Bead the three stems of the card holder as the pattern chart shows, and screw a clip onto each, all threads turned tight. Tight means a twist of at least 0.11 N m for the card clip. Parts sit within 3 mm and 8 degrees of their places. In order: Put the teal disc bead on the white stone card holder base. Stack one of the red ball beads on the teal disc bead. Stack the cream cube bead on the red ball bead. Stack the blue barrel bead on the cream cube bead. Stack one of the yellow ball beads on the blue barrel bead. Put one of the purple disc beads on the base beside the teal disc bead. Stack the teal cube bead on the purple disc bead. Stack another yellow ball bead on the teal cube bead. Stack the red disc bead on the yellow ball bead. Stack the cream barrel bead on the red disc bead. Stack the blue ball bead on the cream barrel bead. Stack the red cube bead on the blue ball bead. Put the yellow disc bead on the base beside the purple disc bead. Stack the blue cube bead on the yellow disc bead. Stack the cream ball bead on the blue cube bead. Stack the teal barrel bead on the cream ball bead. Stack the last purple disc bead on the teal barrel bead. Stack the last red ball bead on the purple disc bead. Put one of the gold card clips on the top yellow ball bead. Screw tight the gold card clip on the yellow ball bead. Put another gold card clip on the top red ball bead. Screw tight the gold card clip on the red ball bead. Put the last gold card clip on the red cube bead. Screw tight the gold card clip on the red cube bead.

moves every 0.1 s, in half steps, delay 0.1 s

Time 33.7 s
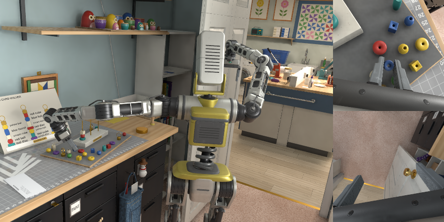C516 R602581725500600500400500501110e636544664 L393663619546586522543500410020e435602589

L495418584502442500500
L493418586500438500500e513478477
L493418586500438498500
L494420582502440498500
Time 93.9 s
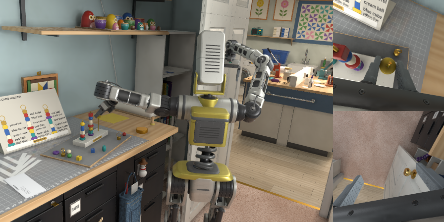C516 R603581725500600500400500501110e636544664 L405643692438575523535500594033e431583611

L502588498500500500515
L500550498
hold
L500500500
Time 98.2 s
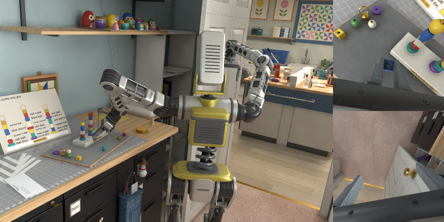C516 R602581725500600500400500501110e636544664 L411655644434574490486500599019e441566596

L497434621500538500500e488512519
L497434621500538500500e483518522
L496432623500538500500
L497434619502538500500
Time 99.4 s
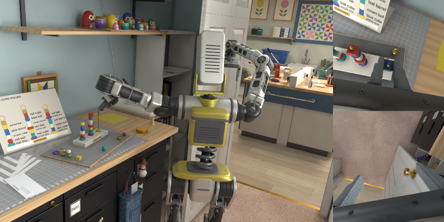C516 R602581725500600500400500501110e636544664 L410630690438575523535500594019e434574608

L483502506
L466506512
L472514511
L487524504500500502500
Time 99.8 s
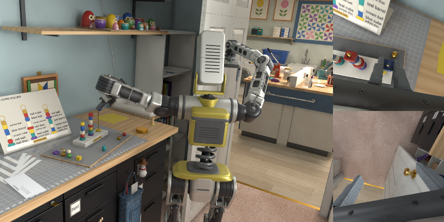C516 R603581725500600500400500501110e636544664 L407631692438575523535500594019e433575608

L498542500
L500564500
L500588502
L500604500
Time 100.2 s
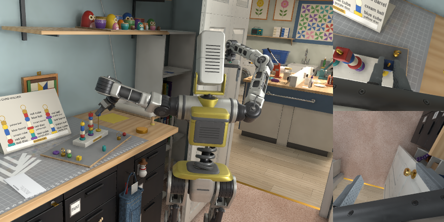C516 R603581725500600500400500501110e636544664 L405639692437574523535500594019e432577611

L500598500
L502578498500500500514
L502544498
hold
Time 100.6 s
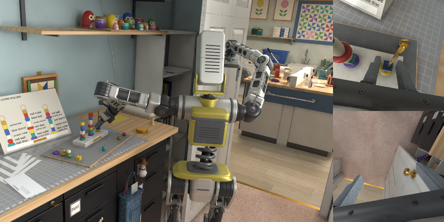C516 R602581725500600500400500501110e636544664 L405659692437574523535500594033e430584617

hold
hold
hold
L526490483500494500500
L553480460500488500500
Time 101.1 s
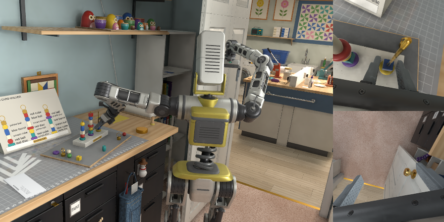C516 R602581725500600500400500501110e636544664 L405661692437574523535500594033e430585617

L553480420500476500500
L537488386500464500505e517452460
L515496365500458500500e524446453
L496502360500456500500e528444451
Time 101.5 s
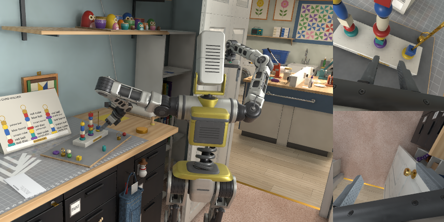C516 R603581725500600500400500501110e636544664 L416658673434574511516500599038e432578612

L469506363500452500500
L446508370498452500500
L426510382498454500500
L413510392500456500500
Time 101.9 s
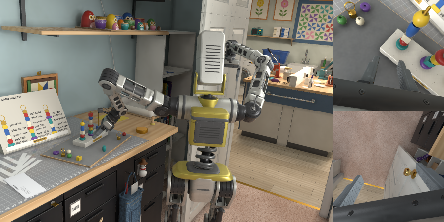C516 R602581725500600500400500501110e636544664 L407659645434574488483500598038e438567603

L406510399500456500500e508496487
L407510406498458500500e499506492
L422510419500464500500
L439508438500472500500
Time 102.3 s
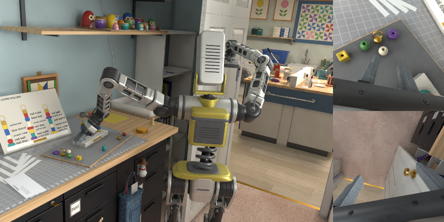C516 R602580725500600500400500501110e636544664 L388661625441574468453500588038e440565600

L468504466
L489500489500496500500
hold
hold
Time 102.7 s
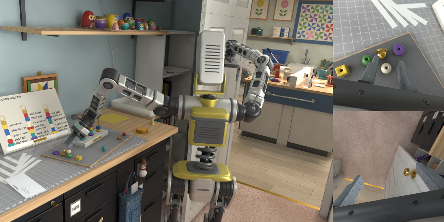C516 R602581725500600500400500501110e636544664 L382662618444575463445500583038e439566600

hold
hold
L502502502
hold
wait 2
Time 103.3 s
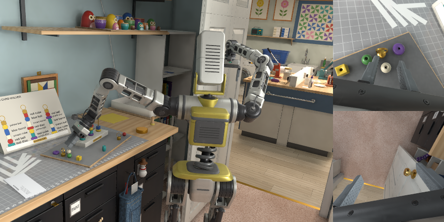C516 R602581725500600500400500501110e636544664 L382662619444574463445500583038e439566600

L500520500
L500538500
L500544500
L500534500
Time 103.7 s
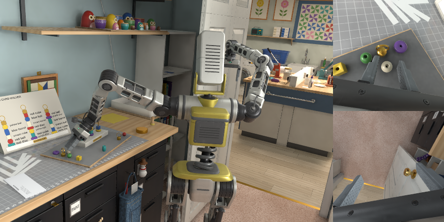C516 R602581725500600500400500501110e636544664 L382667619444574463445500584038e438569602

L500520500
hold
hold
L500498500498500500462
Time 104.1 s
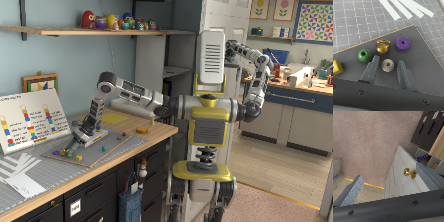C516 R602581725500600500400500501110e636544664 L382671619444574463445500583038e436571604

hold
L500500500
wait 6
L500500498
hold
hold
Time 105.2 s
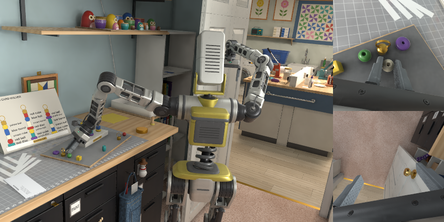C516 R602581725500600500400500501110e636544664 L382671618444574463445501583023e436571604

hold
L508472513500504500500
L523444529502512500500
L547434556500524500500e527460475
L568442581500536500500e525468479
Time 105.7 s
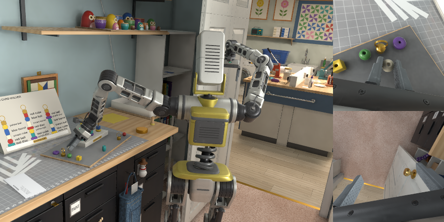C516 R602581725500600500400500501110e636544664 L384665621443574465448500586023e438567602

L574446598500542500500
L572444602500544500500
L561444609500544500500
L550444615500544500500
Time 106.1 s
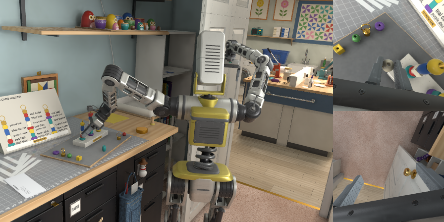C516 R602581725500600500400500501110e636544664 L399653640435574483475500597023e443561599

L537446622500544498500e490508513
L526446626500544498500
L518446627500544500500
L516446625500542500500
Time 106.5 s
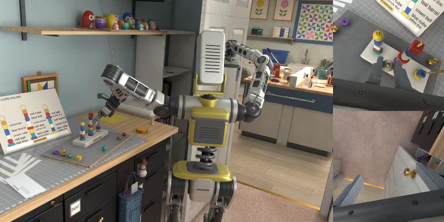C516 R602580725500600500400500501110e636544664 L408641666434575504506500600023e441562602

L515454607502536500500
L510466582502528500500
L504480545502516500500
hold
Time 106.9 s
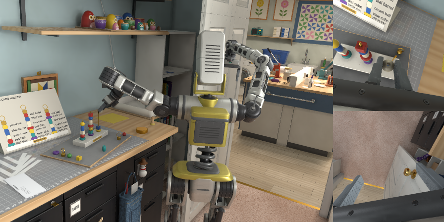C516 R602581725500600500400500501110e636544664 L411631688437575521532501595023e437566609

hold
hold
L483502508
L466506514
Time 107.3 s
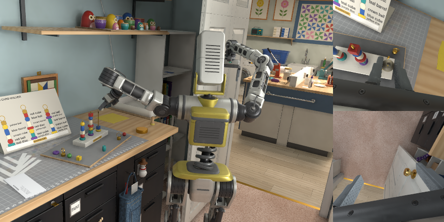C516 R602581725500600500400500501110e636544664 L411630690437574523534500594023e437566609

L470512512
L483518506
L494530501
L498546500
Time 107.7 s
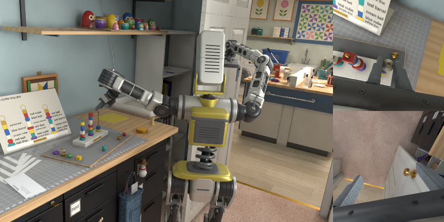C516 R602581725500600500400500501110e636544664 L406632692437575523534500594023e436568611

L500570500
L500590500
L500590500500502500500
L500572500500502500515
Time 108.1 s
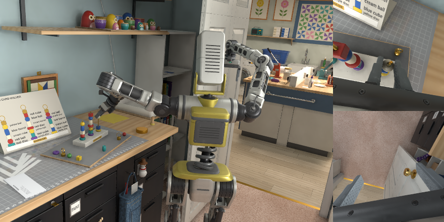C516 R603581725500600500400500501110e636544664 L405646692437575523534500594023e433574615

L502538500
hold
L500500498
hold
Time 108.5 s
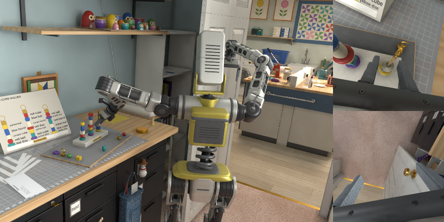C516 R602581725500600500400500501110e636544664 L405656692438574524535500594038e431579618

hold
hold
L528490483500490500500
L558484459500478500500
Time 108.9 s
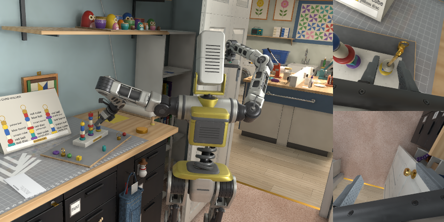C516 R602581725500600500400500501110e636544664 L406656692437575523534500594038e431578618

L564494422500458500500
L553508386500440500496
L540520364500430500500e504494486
L533524355498426500500e506490487
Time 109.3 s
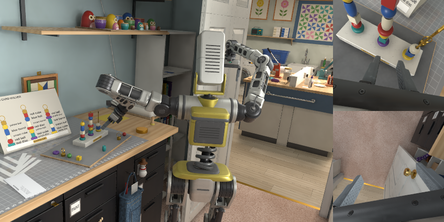C516 R603581725500600500400500501110e636544664 L417655677434575506508500600035e432576616

L529526354498424500500e508484485
L528524356498426500500
L524520376498436502500
L518514404498448500500
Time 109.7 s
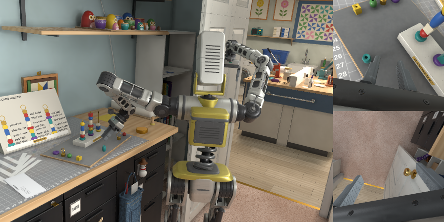C516 R602581725500600500400500501110e636544664 L424661643442574468451500587034e434572612

L511508445500470500500
hold
hold
L500500500
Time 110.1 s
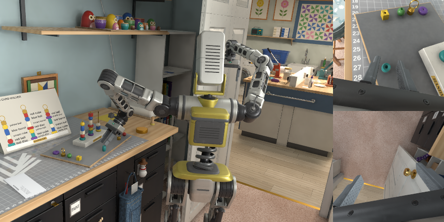C516 R602581725500600500400500501110e636544664 L426662634448574458436499577034e436569611

L500504500
L500520500
L500534500
L500538500
L500532500
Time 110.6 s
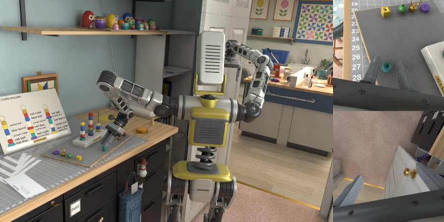C516 R602581725500600500400500501110e636544664 L426666634448574458436500577034e434572612

L500518500
hold
hold
L500500500500500500466
